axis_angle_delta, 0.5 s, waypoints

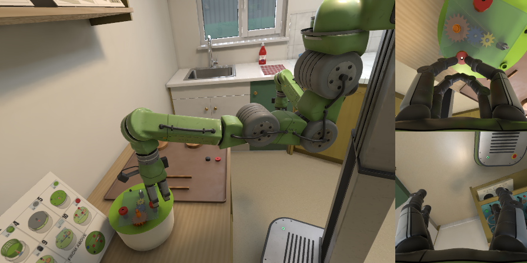R 251 -385 35, 0 0 -100, 0 100 0, 126, tips 18 -74 147, 18 74 147, -18 74 147, -18 -74 147. L 473 484 166, 1 2 -100, 82 -57 0, 11, tips 21 13 145, 18 -14 145, -18 -6 145, -18 3 145. Base. Camera 102 812 647, 45 -74 -49, -88 -46 -12

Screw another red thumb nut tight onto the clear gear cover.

right position: 0.1 0.0 0.0; index: 0.0 0.0 0.0; middle: 0.0 0.0 0.0; ring: 0.0 0.0 0.0
left position: -0.1 -0.3 -0.2; rotation: -0.71 0.46 -0.54 1.4; gripper: 0.0; thumb: -0.1 -0.2 -0.2; index: 0.0 0.7 -0.4; middle: 0.0 0.3 -0.4; ring: 0.0 -0.1 -0.4
base: 0.0 0.0 0.0
